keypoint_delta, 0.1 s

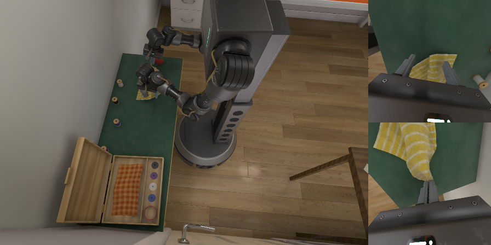R -164 1038 888, -18 98 7, -97 -19 14, 2. L -169 1078 676, 0 100 0, -97 0 23, 70. Base. Camera 1155, 3 91 42, 100 -3 0

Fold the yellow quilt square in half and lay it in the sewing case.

R498500499496499500505501499 L500500498501500499501500501 B500500498
